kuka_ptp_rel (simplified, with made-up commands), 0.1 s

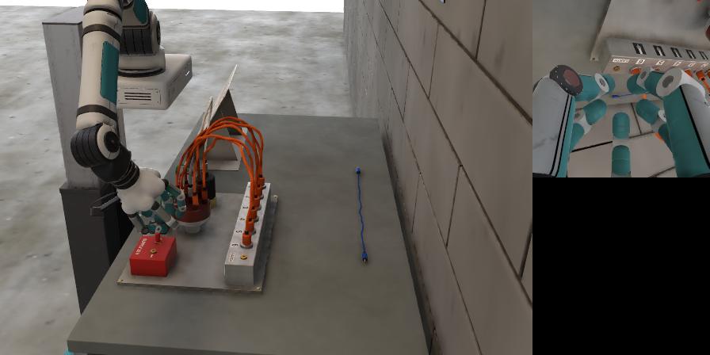R joints 81 54 81 28 71 -152, 257 -510 216, 39 43 -82, 44 69 57, 30, tips 0 -23 147, 21 -7 147, 14 18 147, -14 18 146, -22 -7 146. Torso joints 867. Base. Camera 569 -1590 832, -8 90 -42, 100 10 0

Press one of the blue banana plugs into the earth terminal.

PTP_REL {A1 -2.43, A2 0.07, A3 -1.27, A4 -0.36, A5 -0.86, A6 1.38}
GRIP(29.5)
